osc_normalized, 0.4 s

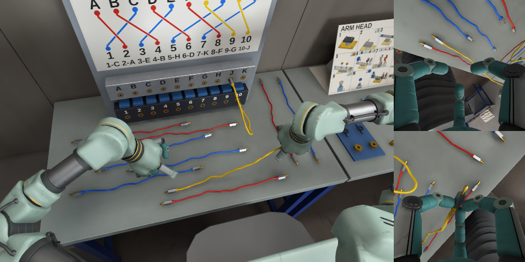R 398 -219 1019, 23 -15 -96, -97 -10 -22, 11, tips 0 -18 133, 10 8 130, -9 7 132. L 412 161 1029, 7 -45 -89, 92 -31 24, 42, tips 0 29 133, 25 -14 132, -25 -15 133. Base. Camera 74 168 1698, 55 -16 -82, -23 -97 3

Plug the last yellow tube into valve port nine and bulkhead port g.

[0.027, 0.077, 0.678, 0.042, -0.277, -0.097, 1.00, 0.000, -0.006, 0.001, 0.007, 0.006, 0.001, -0.012, 0.001, 0.007, -0.072, -0.375, -0.102, 0.000, 0.000, 0.000, 0.40, 0.000, 0.000, 0.000, 0.000, 0.000, 0.000, 0.000, 0.000, 0.000, 0.000, 0.000, 0.000]
